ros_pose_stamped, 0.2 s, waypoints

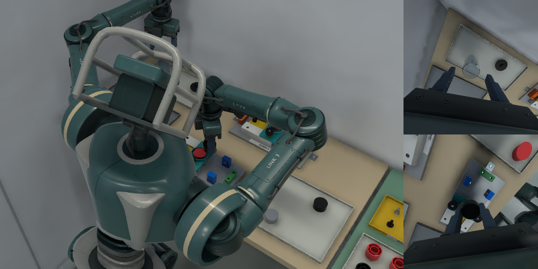R 330 78 113, 0 -2 -100, -59 -81 2, 38. L 504 482 153, 0 2 -100, 43 -90 -2, 70. Base. Camera -390 -606 1192, 49 49 -72, 71 -70 1
right_pose: {position: {x: 0.3301, y: 0.0777, z: 0.1131}, orientation: {x: 0.950, y: -0.311, z: 0.001, w: 0.009}}
right_gripper: {position: 0.0382}
left_pose: {position: {x: 0.5040, y: 0.4820, z: 0.1531}, orientation: {x: -0.976, y: -0.218, z: -0.001, w: 0.009}}
left_gripper: {position: 0.0697}
base: {forward: 0.0000, left: 0.0000, turn_left: 0.000}

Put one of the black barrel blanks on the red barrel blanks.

right_pose: {position: {x: 0.3225, y: 0.1026, z: 0.1031}, orientation: {x: 0.963, y: -0.269, z: 0.001, w: 0.009}}
right_gripper: {position: 0.0311}
left_pose: {position: {x: 0.5040, y: 0.4819, z: 0.1532}, orientation: {x: -0.976, y: -0.218, z: -0.001, w: 0.008}}
base: {forward: 0.0000, left: -0.0001, turn_left: 0.000}
